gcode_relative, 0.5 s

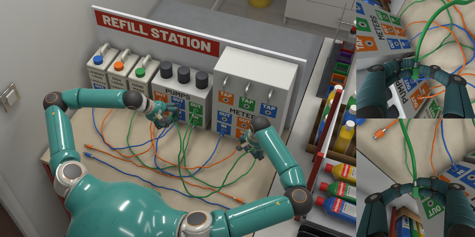R 535 -259 176, 19 12 -97, 50 84 21, 7, tips 0 -13 130, 12 10 131, -12 13 131. L 513 61 244, 44 -47 -77, -64 44 -63, 7, tips 0 13 129, 12 -9 131, -12 -13 131. Base. Camera -496 -469 1623, 57 29 -77, 41 -91 -3

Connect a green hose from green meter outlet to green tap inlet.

T1 G91 G1 X31.5 Y-8.4 Z-21.1 A-0.9 B0.3 C18.7 S0.0
T2 G91 G1 X34.5 Y-134.2 Z8.4 A-12.2 B-15.3 C-17.0 S0.0
